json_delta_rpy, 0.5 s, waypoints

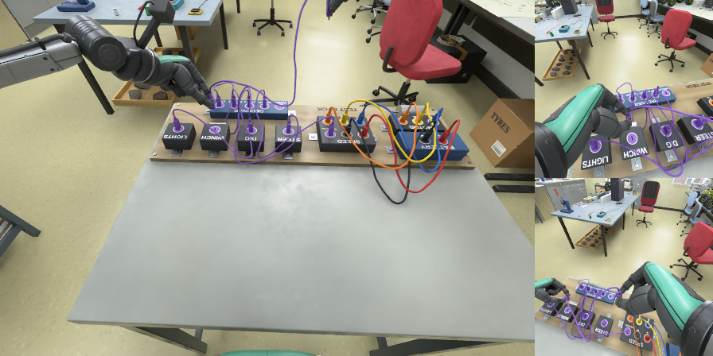R 621 -107 292, 3 54 -84, 100 -6 1, 2, tips 15 34 125, 16 59 126, 7 45 65, -10 42 58, -22 41 53. L 633 131 105, 2 -55 -83, -100 -8 3, 1, tips 15 -35 124, 16 -59 126, 7 -44 64, -10 -43 57, -22 -41 52. Base. Head 0 40. Camera 162 0 402, 64 0 -77, 0 -100 0

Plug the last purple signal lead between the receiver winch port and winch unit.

{"right": {"position": {"x": -0.2, "y": -0.4, "z": -0.5}, "grip": 0.00, "thumb": {"thumb_x": 1.0, "thumb_y": 9.8, "thumb_z": -2.8}, "index": {"index_x": 0.9, "index_y": -10.0, "index_z": -3.0}, "middle": {"middle_x": -0.1, "middle_y": 0.0, "middle_z": -0.6}, "ring": {"ring_x": 0.0, "ring_y": 0.0, "ring_z": -0.1}, "little": {"little_x": 0.6, "little_y": -0.1, "little_z": -0.2}}, "left": {"position": {"x": -28.4, "y": -0.5, "z": -21.1}, "rotation": {"roll": -0.5, "pitch": 0.1, "yaw": 0.0}, "grip": 0.00, "thumb": {"thumb_x": 1.0, "thumb_y": -7.4, "thumb_z": -2.0}, "index": {"index_x": 1.0, "index_y": 8.0, "index_z": -2.0}, "middle": {"middle_x": 0.0, "middle_y": -0.3, "middle_z": 0.4}, "ring": {"ring_x": 0.0, "ring_y": 0.7, "ring_z": 0.1}, "little": {"little_x": -0.1, "little_y": 0.6, "little_z": 0.6}}, "base": {"forward": -0.1, "left": 0.0, "turn_left": 0.0}, "head": {"pan": 0.2, "tilt": -0.1}}
